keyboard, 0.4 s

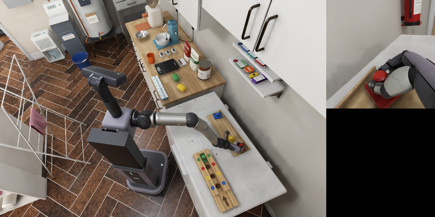R 413 1229 494, 73 51 45, 53 -2 -85, 5, tips 14 26 103, 14 49 104, 5 37 57, -8 34 52. Base. Camera 1267, -10 82 57, 99 12 0

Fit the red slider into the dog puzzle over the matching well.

> d1 r13 x5 middle 0 0 -3 ring 0 0 -2
